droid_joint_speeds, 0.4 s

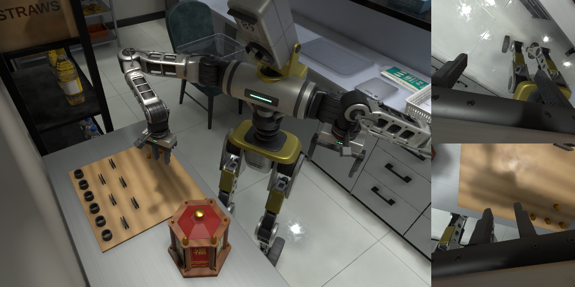R joints 93 75 -101 133 -95 83 56, 316 -270 181, 0 1 -100, 4 -100 -1, 35. L joints 110 81 -70 143 125 -110 69, 220 271 354, 0 0 -100, 0 -100 0, 110. Torso joints 470. Base. Camera 925 259 1010, -65 -33 -69, -48 88 3

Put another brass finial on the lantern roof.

[-0.30, 0.82, -0.17, 0.06, -0.35, -0.31, -0.70, 0.68, 0.00, 0.00, 0.00, 0.00, 0.00, 0.00, 0.00, 0.00, 0.000, 0.000, 0.000, 0.000]
